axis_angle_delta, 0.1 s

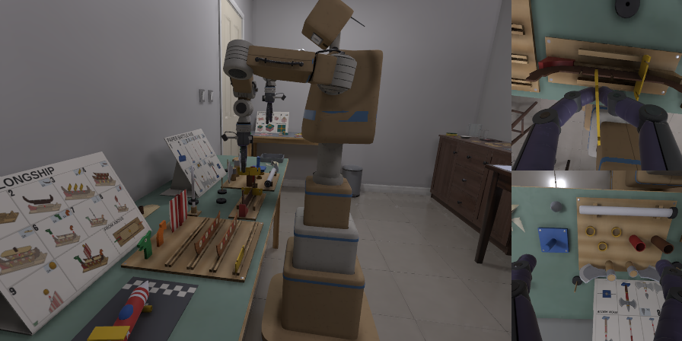R 307 -352 314, 0 0 -100, 0 100 0, 126, tips 0 -74 146, 0 74 147. L 341 130 157, -2 3 -100, 16 -99 -3, 0, tips 0 7 145, 0 -6 146. Base. Camera 113 1166 423, 17 -95 -25, -98 -18 2

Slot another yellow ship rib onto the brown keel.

right position: 0.0 0.0 0.0; index: 0.0 0.0 0.0
left position: 0.7 -2.8 -2.6; rotation: 0.01 0.01 -1.00 7.0; thumb: 0.0 -1.8 -1.1; index: 0.0 2.9 -1.8
base: 0.0 0.0 0.0
